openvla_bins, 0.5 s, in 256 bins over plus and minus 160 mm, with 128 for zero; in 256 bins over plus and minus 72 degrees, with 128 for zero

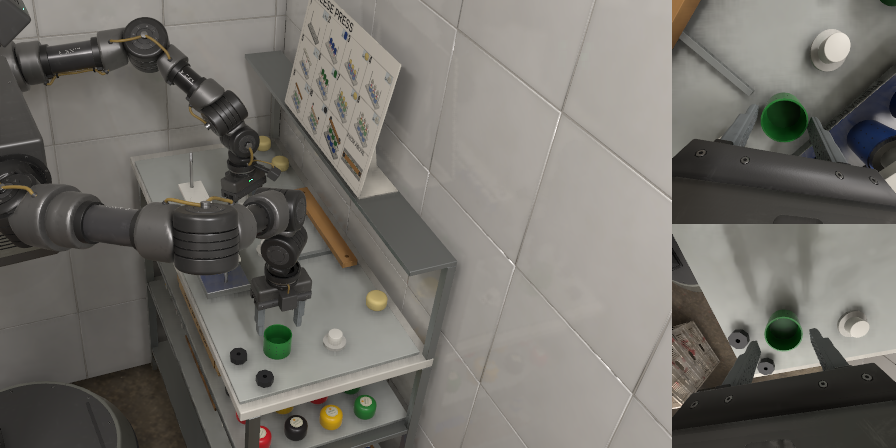R -115 201 1599, -9 79 60, 91 -18 38, 70. L -217 -21 1933, 2 84 54, -58 45 -68, 70. Base. Camera 1219, 9 -79 -60

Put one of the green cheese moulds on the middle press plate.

128 128 128 128 128 128 161 128 128 128 128 128 128 124 128 128 128
